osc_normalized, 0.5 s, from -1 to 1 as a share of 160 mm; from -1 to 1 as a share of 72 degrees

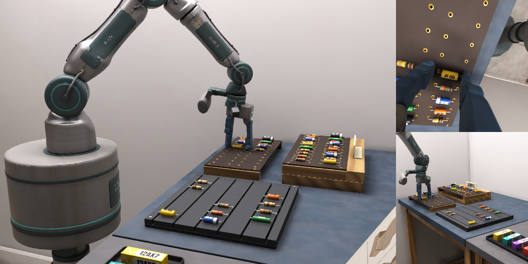R 545 95 24, -11 5 -99, -91 39 12, 56. Camera 392 -1283 394, 3 97 -23, 100 -3 -1

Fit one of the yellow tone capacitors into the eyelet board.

[0.009, -0.123, 0.171, -0.001, -0.001, 0.001, -0.24]
